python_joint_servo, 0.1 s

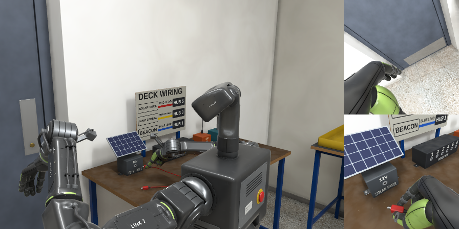R joints 63 56 -66 110 -153 78 -52, 590 -290 90, 57 31 -76, 48 -88 0, 2, tips 16 34 124, 16 59 126, 7 45 63, -10 41 57, -22 41 52. L joints 26 98 11 119 97 -87 30, 361 390 282, -1 0 -100, -100 0 1, 96, tips 15 12 123, 21 -106 124, 4 -106 125, -13 -107 122, -28 -104 102. Torso joints 345. Base. Camera -370 817 692, 58 -79 -23, -81 -59 0
right.servo_j([1.096, 0.982, -1.145, 1.911, -2.675, 1.365, -0.914])
right.gripper.move(0.002)
right.move_thumb(0.016, 0.034, 0.124)
right.move_index(0.016, 0.059, 0.126)
right.move_middle(0.007, 0.045, 0.063)
right.move_ring(-0.010, 0.041, 0.057)
right.move_little(-0.022, 0.041, 0.052)
left.servo_j([0.456, 1.703, 0.196, 2.076, 1.685, -1.518, 0.525])
left.gripper.move(0.096)
left.move_thumb(0.015, 0.012, 0.123)
left.move_index(0.021, -0.106, 0.124)
left.move_middle(0.004, -0.106, 0.125)
left.move_ring(-0.013, -0.107, 0.122)
left.move_little(-0.028, -0.104, 0.102)
torso.move(0.345)
base.move(0.000, 0.000, 0.000)

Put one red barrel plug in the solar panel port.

right.servo_j([1.111, 0.895, -1.152, 1.854, -2.730, 1.515, -0.817])
right.gripper.move(0.000)
right.move_thumb(0.017, 0.043, 0.122)
right.move_index(0.017, 0.051, 0.123)
right.move_ring(-0.010, 0.043, 0.056)
right.move_little(-0.021, 0.042, 0.051)
